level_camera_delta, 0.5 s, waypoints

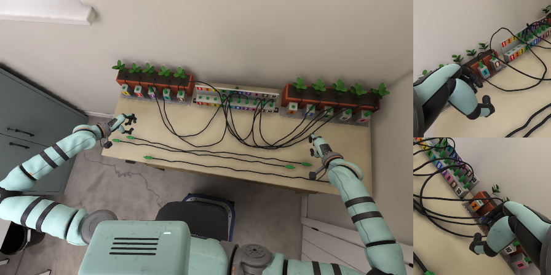R 328 837 196, -5 97 24, -9 -24 97, 11, tips 15 23 91, 14 56 92, 6 37 62. L -398 812 296, 45 89 0, -34 18 -92, 11, tips 14 -23 90, 15 -56 91, 5 -36 62. Base. Camera 940, -10 96 28, 99 10 0

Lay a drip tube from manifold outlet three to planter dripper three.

R503541449474512468501t500499500i500500500m500500500 L429562486506486567499t500499500i500500500m500500499 B500500500
